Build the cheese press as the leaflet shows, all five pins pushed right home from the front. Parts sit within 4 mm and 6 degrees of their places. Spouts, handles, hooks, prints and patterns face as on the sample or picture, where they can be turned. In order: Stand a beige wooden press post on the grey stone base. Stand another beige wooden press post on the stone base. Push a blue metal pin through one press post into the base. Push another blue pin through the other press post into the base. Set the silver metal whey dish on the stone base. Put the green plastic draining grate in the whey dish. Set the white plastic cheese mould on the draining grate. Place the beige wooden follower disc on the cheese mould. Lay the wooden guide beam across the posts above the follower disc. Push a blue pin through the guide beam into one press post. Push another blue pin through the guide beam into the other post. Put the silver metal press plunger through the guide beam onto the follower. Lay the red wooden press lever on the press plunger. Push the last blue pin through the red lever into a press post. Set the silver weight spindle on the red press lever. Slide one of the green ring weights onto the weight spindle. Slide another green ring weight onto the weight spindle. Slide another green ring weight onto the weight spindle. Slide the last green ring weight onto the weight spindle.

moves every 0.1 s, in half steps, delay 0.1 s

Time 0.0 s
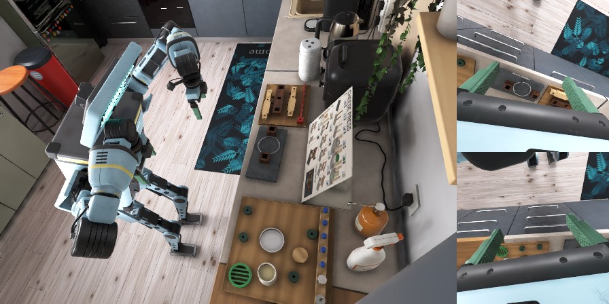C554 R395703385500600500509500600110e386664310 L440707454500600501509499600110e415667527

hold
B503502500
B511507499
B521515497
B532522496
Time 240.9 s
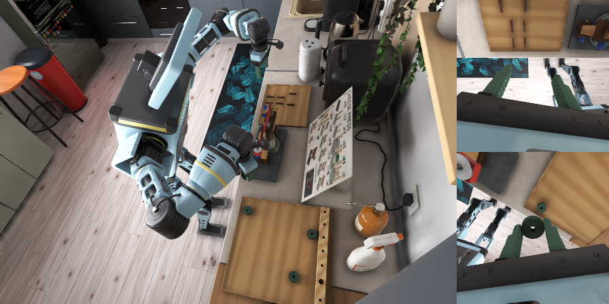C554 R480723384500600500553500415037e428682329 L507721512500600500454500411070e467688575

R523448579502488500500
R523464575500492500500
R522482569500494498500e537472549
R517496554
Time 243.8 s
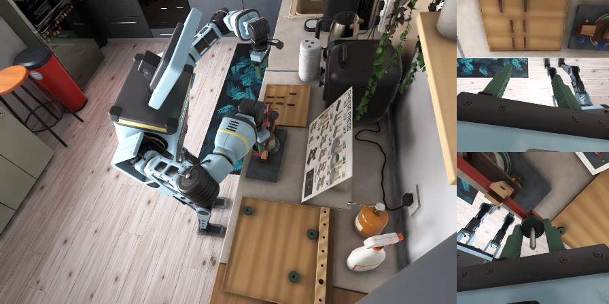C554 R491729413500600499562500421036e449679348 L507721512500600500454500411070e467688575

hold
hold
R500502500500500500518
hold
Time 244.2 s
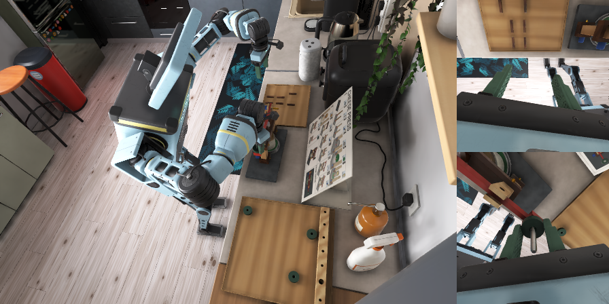C554 R491730413500600500562500421036e449680348 L507721512500600500454500411070e467688575

hold
hold
hold
hold
R500484500e494484503
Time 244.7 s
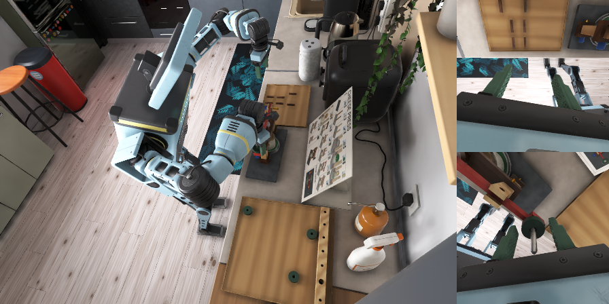C554 R491730413500600500562500421054e449680348 L507721512500600500454500411070e467688575

R500466500e495478507
R500440500e494470511
R497424496
R489430471
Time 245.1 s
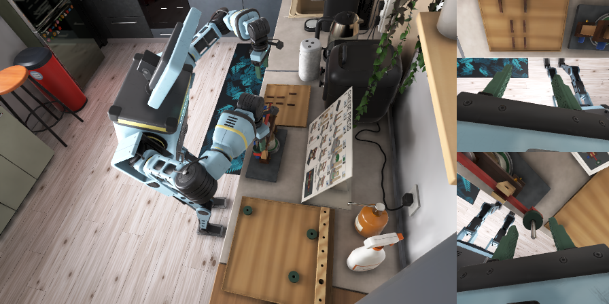C554 R491721413500600499562499421054e448676349 L507721512500600500454500411070e467688575

R481456444500502500500
R476500429500510500500
R474542427500516500500
R475570433500522502500
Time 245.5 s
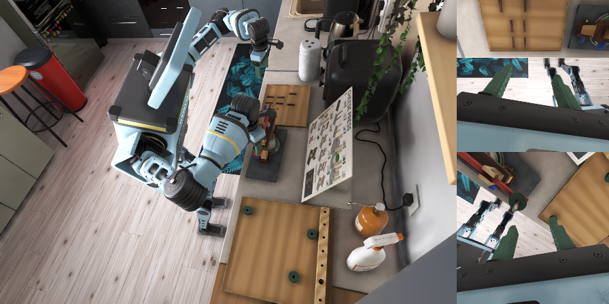C554 R487715401501600500558499418054e441674343 L507721512500600500454500411070e467688576

R476580441500526502500
R479584447500526500500
R479588449500524500500e459538460
R480590451500524500500
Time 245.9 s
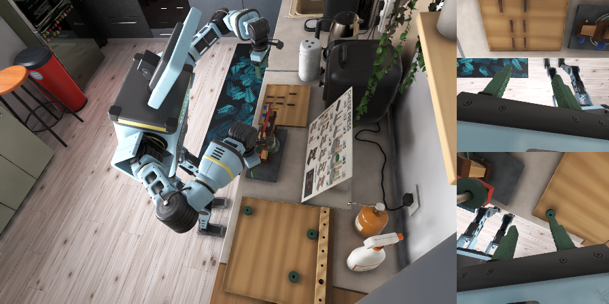C554 R483733388500600500542500409054e433684331 L507721512500600500454500411070e467688576

R480588453500524500500
R480588455500522500500
R481590457500520500500
R481588459500520500500
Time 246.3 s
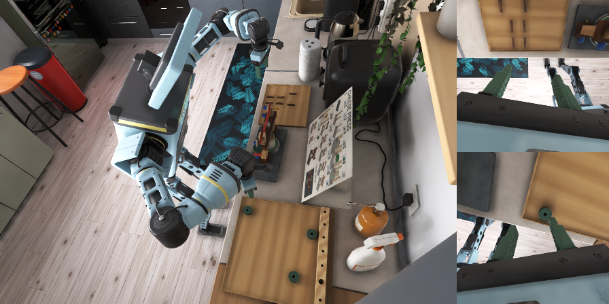C554 R478752378500600500525500403054e424693324 L507720512500600500454500411070e467688575

R483580460498518500500
R489560471498514500500e480516489
R493538483500508500500
R497518492500504500500
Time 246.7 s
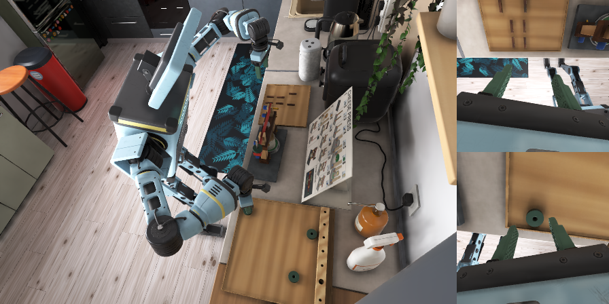C554 R475767371500600500514500401054e419700321 L507720512501600500454500411070e467688576

R497508496500502500500
hold
hold
R500512500
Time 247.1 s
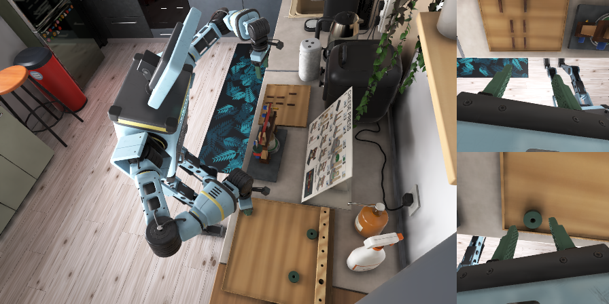C554 R475769370500600500512500401054e418700320 L507721512500600500454500411070e467688576

R498526500
R496534501
R498536500
R498532500
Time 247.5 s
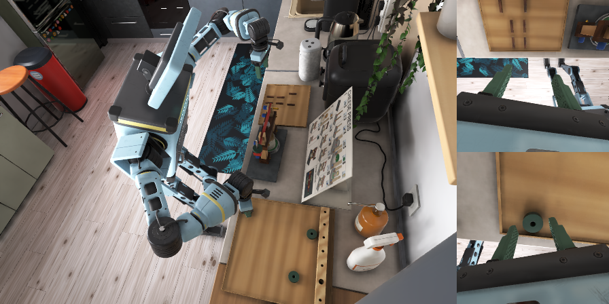C554 R475774371500600500512500401054e418702320 L507721512500600500454500411070e467688575

R498524500
R500512500
hold
hold
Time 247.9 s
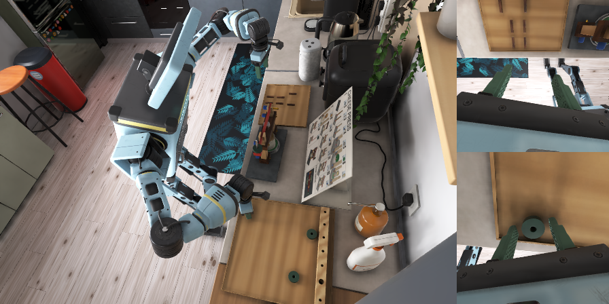C554 R474779371500600500512500401054e419704320 L507721512500600500454500411070e467688575

R500500500500500500460
R500500500500500500460
R500500500500500500460
R500500500500500500463
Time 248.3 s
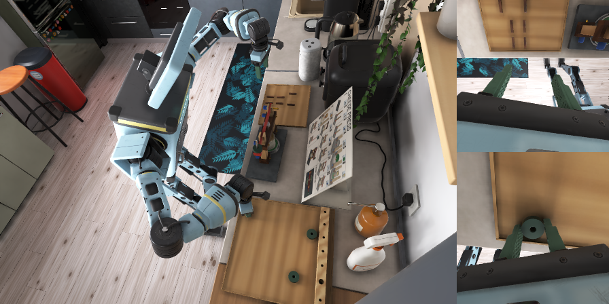C554 R475779371500600500512500401037e419704320 L507721512500600500454500411070e467688575

hold
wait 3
R500484500
R500464500
R502434502500498500500
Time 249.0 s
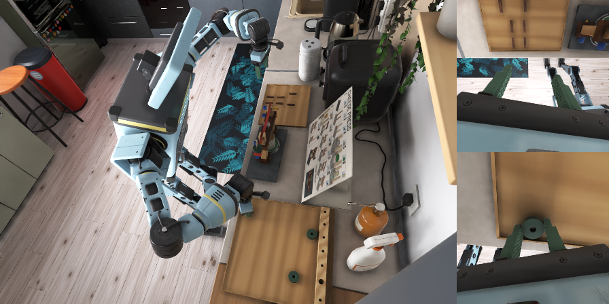C554 R475776370500600500512500401037e419704320 L507721512500600500454500411070e467688575

R501412506
R505398515500494500500e503458506
R508398525500488500500
R515400538500480500500
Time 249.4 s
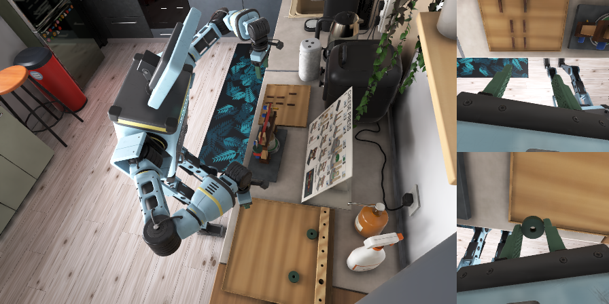C554 R475757373500600500516500401037e417698320 L507721512500600500454500411070e467688575

R518404548500476502500
R519408552500472502500
R519410556500472500500e540452536
R520412558500470500500e541450538
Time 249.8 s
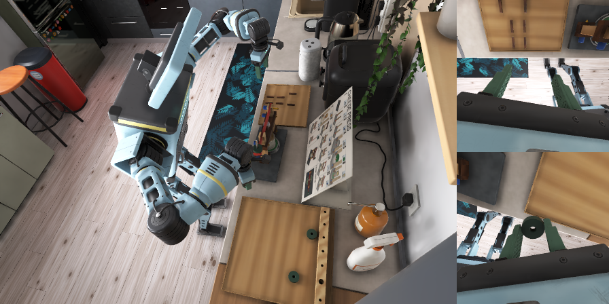C554 R479737383500600500534500406037e425689325 L507721512500600500454500411070e467688575

R518412558500470500500e540450542
R520412559502470500500
R520420561500472500500
R523442565500480500500
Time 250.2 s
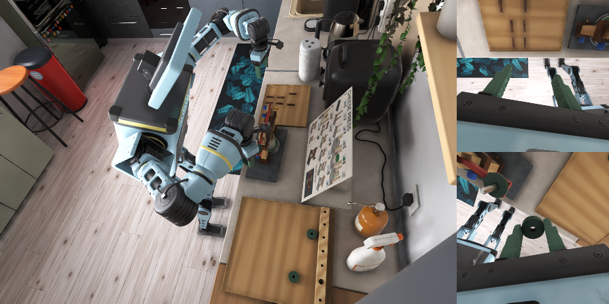C554 R483718395500600500554500416037e434678334 L507720512500600500454500411070e467688575

R523466565500488500500
R519490554500494500500
R513502538
R505504519
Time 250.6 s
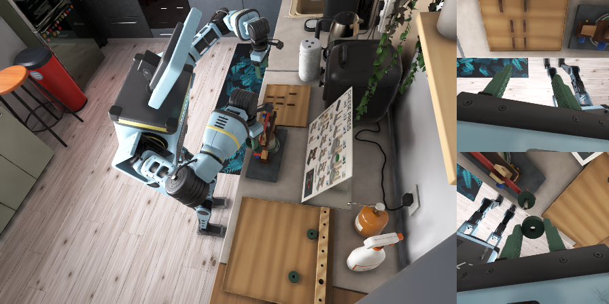C554 R487712408499600499561500421037e443673345 L507721512500600500454500411070e467688575

hold
hold
hold
R512504508500500498500
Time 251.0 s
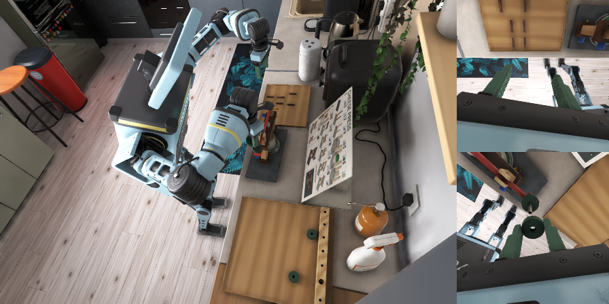C554 R487712409500600500561500421037e444672347 L507720512500600500454500411070e467688575

R521508515
R519514515e513496518
R514518510500500498500
R507518505
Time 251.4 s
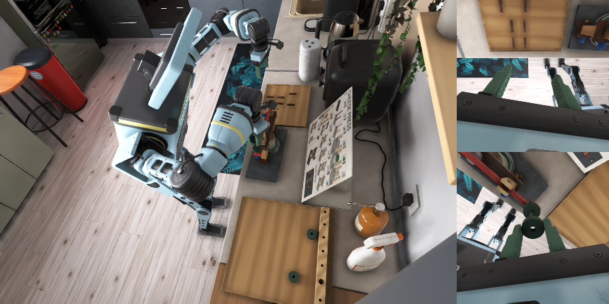C554 R491715412500600499561499421037e446672349 L507721512500600500454500411070e467688575

R500518502
R500520500
hold
hold
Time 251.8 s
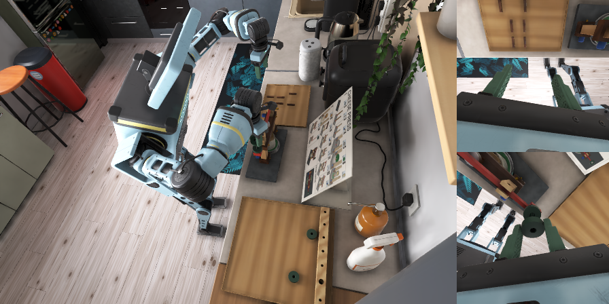C554 R491717412501600500561499421037e447673349 L507721512500600500454500411070e467688575

hold
R498498500
hold
R502504500
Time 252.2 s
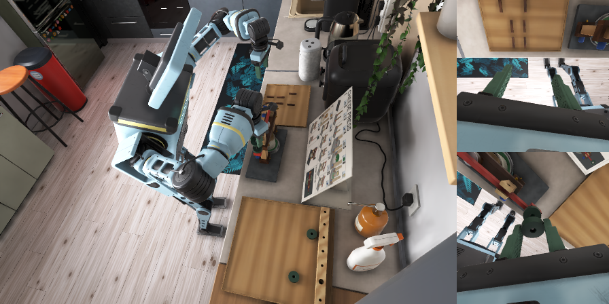C554 R491717412501600500561499421036e447673349 L507720512500600500454500411070e467688575

R500516500
R500530502
R500548502
R502548502
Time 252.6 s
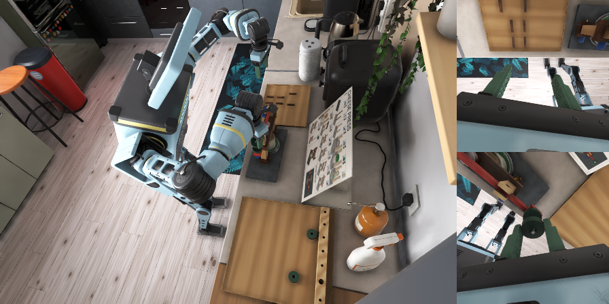C554 R491722413501600499561499421036e447675349 L507721512500600500454500411070e467688575

R500532500
R500516500
R500508500
R500506500
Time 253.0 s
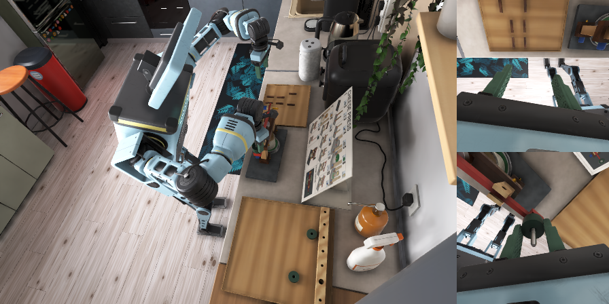C554 R491727413501600500561499421036e448678348 L507720512500600500454500411070e467688575

hold
hold
R500506500498498500518
hold
hold
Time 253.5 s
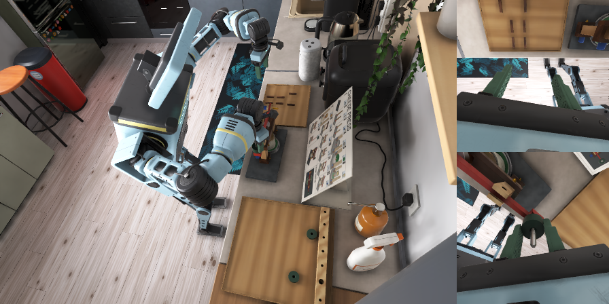C554 R491727413501600500561499421036e448678348 L507721512500600500454500411070e467688575

hold
hold
hold
R500484500
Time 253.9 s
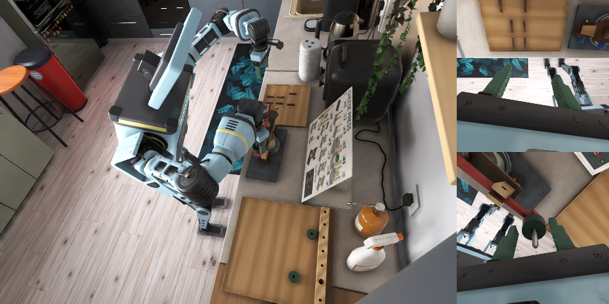C554 R491728413501600499561499421054e448678348 L507720512500600500454500411070e467688575

R500466500
R500440498
R496424488
R491442457500502500500e465478475
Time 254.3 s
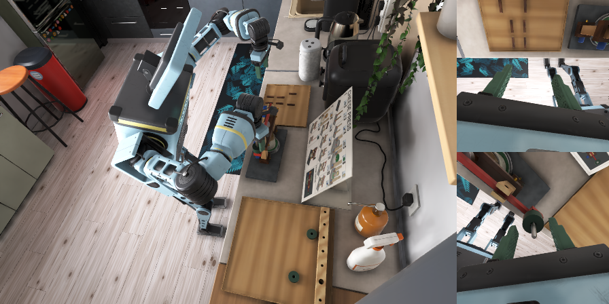C554 R491721413501600499562499421054e448675349 L507721512500600500454500411070e467688575

R489480423502506500500
R509518411504512497500
R535542417503518495500
R550552425501522496500
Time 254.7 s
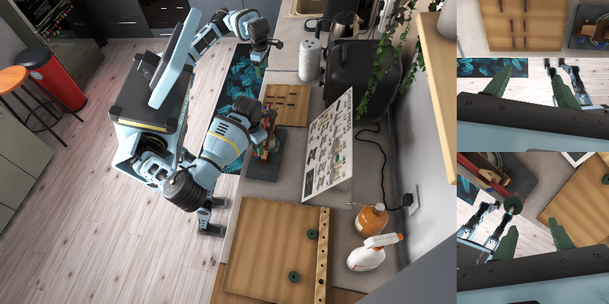C554 R491715399502600501558499418054e440675341 L507720512500600500454500411070e467688576

R553556428501524496500
R553556428503524493500
R553556426503524493500
R553558428503524493500e494524487
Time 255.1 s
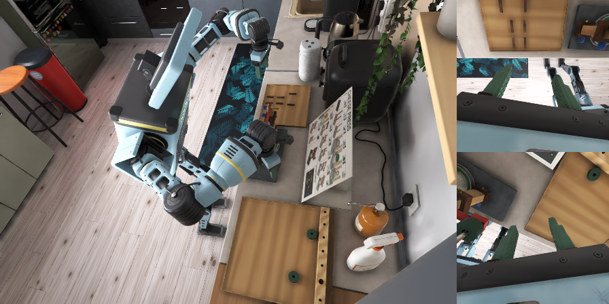C554 R502727383506600502543499410054e438683335 L507721512500600500454500411070e467688576

R551560431503522493500e498526490
R549560431501522492500e501528492
R549566431501522492500
R550564433501522492500
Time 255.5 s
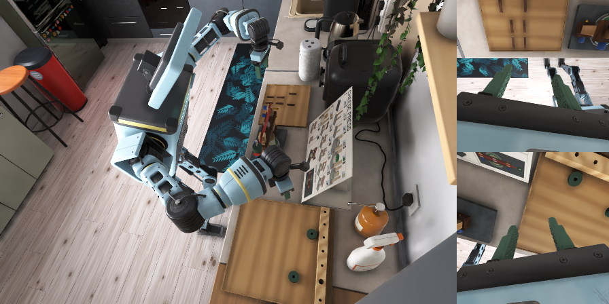C554 R513740368511599503527500404054e438690333 L507721512500600500454500411070e467688575

R548568433501522494500
R548566435499520494500
R548568435499520494500
R547564439499520492500
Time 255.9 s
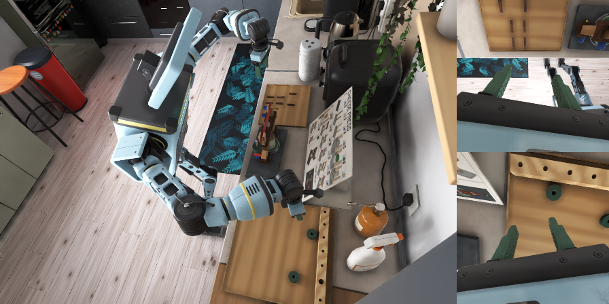C554 R524754354516599502511500401054e440697334 L507721512500600500454500411070e467688575

R543560442499520492500
R531546456501514494500
R520528474501508496500
R511510490500504498500
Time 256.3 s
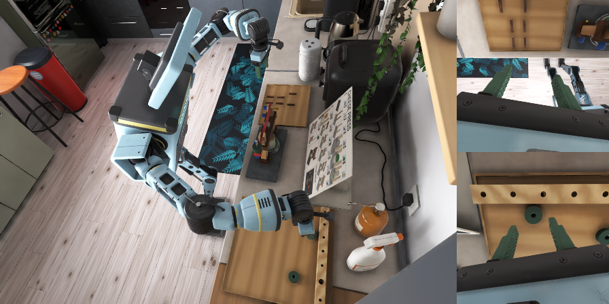C554 R533767342520598499497500400054e445704337 L507721512500600500454500411070e467688575

hold
hold
R500500500
R500502500
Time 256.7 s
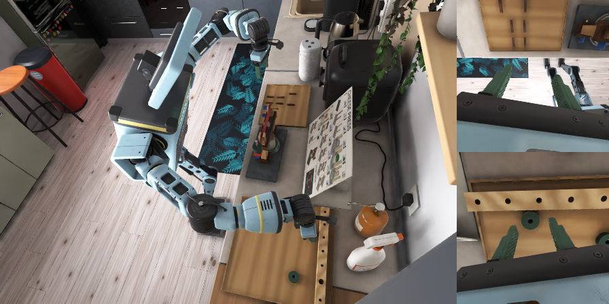C554 R534768340521598499495500400054e446705338 L507721512500600500454500411070e467688575

R503514504
R503526508
R503534508
R503536506
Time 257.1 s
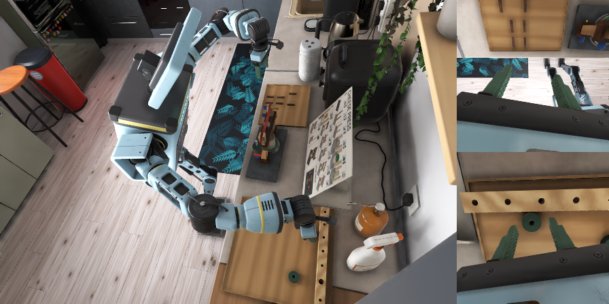C554 R535772341521598499495500400054e447706339 L507721512500600500454500411070e467688575

R503534504
R500526502
R500514500
hold
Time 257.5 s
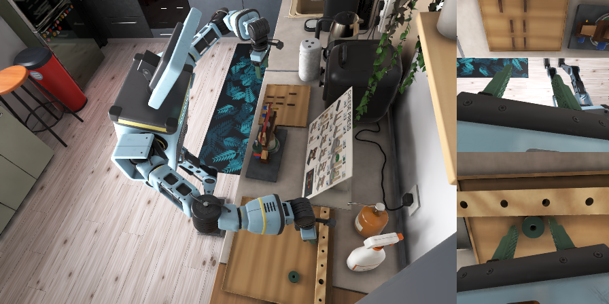C554 R535778342521598499495500400054e448709340 L507721512500600500454500411070e467688575

hold
R500498500500500500460
R500500500500500500460
R500500500500500500460
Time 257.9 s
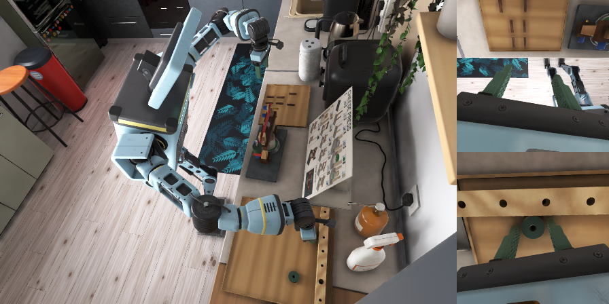C554 R535778342521598499495500400041e448710340 L507721512500600500454500411070e467688575

R500500500500500500464
hold
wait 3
R500486500
R500466500
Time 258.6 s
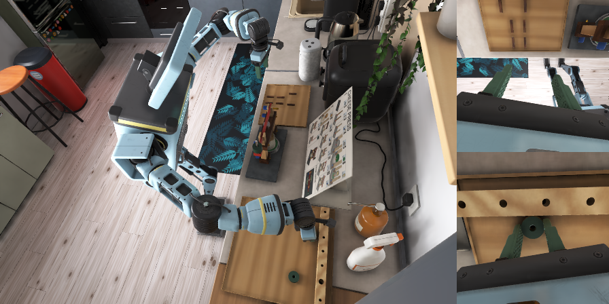C554 R535778342521598499495500400036e448710340 L507721512500600500454500411070e467688575

R498436502
R495414507500498500500e490454491
R485404519500494500500
R473410533500490500500
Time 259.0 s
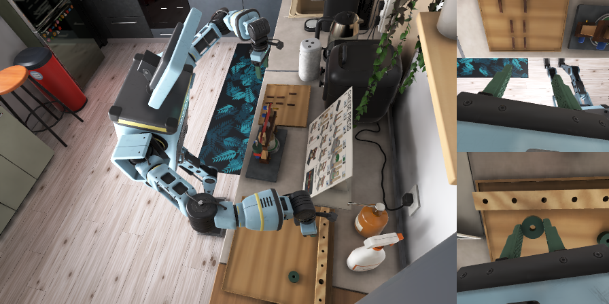C554 R534763343521598499496500400036e446704338 L507721512500600500454500411070e467688575

R461420547502484500500
R451432557502478502500
R444440564500476502500
R441446569500476502500
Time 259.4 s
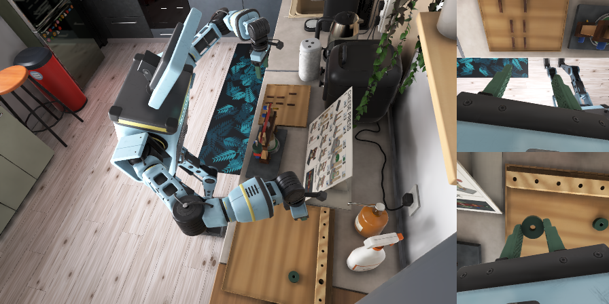C554 R525747353521598502510500400036e439695333 L507721512500600500454500411070e467688575

R439448571502476502500
R441446571502476502500e474476488
R441446571500474500500e479470493
R441448571500474500500
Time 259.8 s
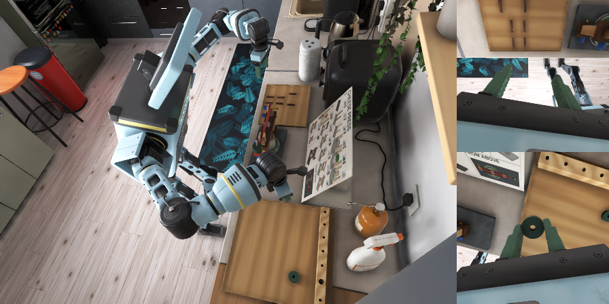C554 R513737366520598505525500403036e433690329 L507721512500600500454500411070e467688575

R441448571502476502500
R441446569502476502500
R441446571500474502500
R441446573500474502500
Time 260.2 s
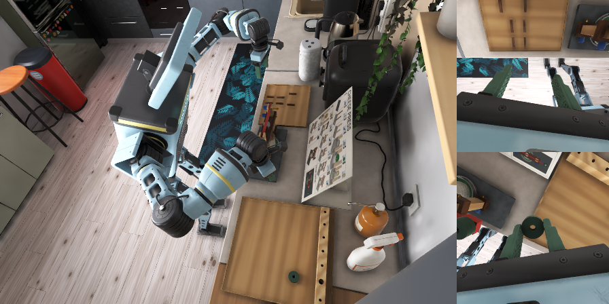C554 R499724383519598509545500411036e429685329 L507721512500600500454500411070e467688575

R442448575502476502500
R447452574502478500500e505466517
R466466573500482500500
R486482571500488500500
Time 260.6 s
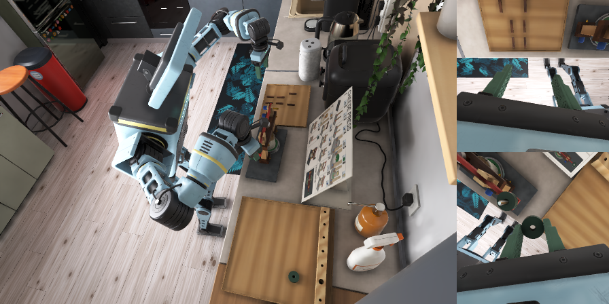C554 R487713398517598512559499420036e430679332 L507721512500600500454500411070e467688575

R501496557
R509504539
R507504519
hold
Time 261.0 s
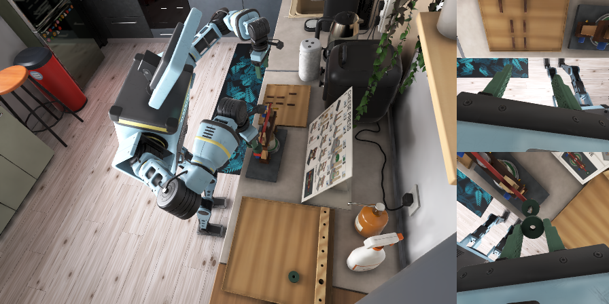C554 R487713409516598513562500422036e436675338 L507721512500600500454500411070e467688575

hold
hold
R507500505
R516498510
